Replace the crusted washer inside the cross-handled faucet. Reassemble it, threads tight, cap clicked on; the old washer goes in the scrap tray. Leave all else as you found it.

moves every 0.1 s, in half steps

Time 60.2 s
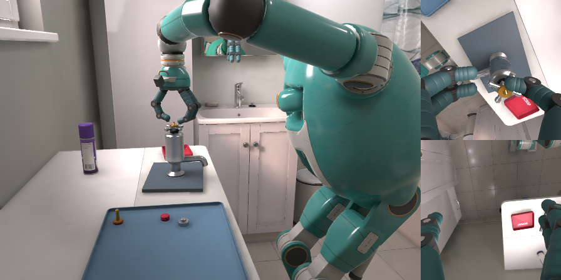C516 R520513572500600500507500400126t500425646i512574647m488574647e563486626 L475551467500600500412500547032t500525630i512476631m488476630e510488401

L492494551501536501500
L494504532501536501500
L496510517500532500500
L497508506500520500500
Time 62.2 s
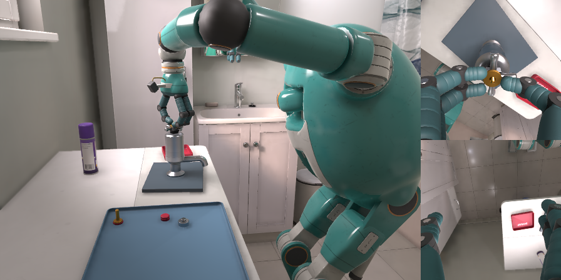C516 R520513572500600500507500400126t500425646i512574647m488574647e563486626 L475557475500600500429500570016t500521630i512487631m488488631e506493408

Lt500495498i500502498m500501498
Lt500494498i500503498m500502498
L500496500t500496499
L500484500i500505498
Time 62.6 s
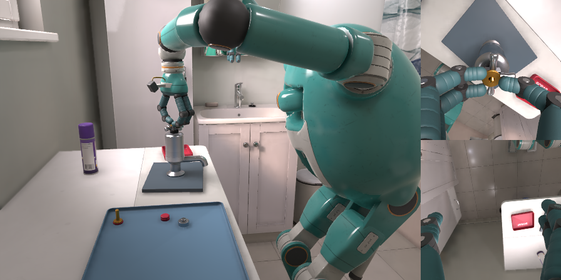C516 R520513572500600500507500400126t500425646i512574647m488574647e563486626 L474556475500600500429500570014t500518630i512487630m488488630e506493408

L500474497t500496498
L499470490m500503500
L498474480
L496484463
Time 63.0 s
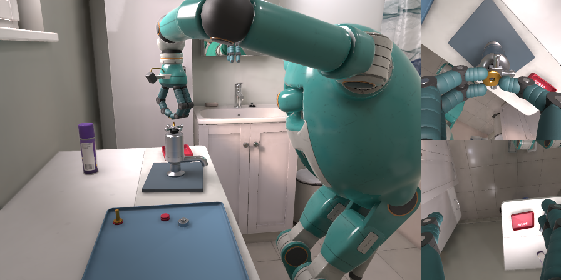C516 R520513572500600500507500400126t500425646i512574647m488574647e563486626 L474551473500600500429500570013t500518630i512488630m488488631e508490406

L495500447501502499500
L495516432
L493528420i500501500m500504497e526512442
L493538412e530512441
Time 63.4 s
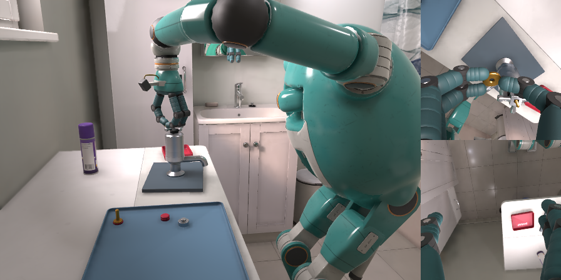C516 R520513572500600500507500400126t500425646i512574647m488574647e563486626 L473555456500600501430500571012t500518630i512490630m488488631e512492395

L493544409
L492550410
L493554412
L493554415499502501500
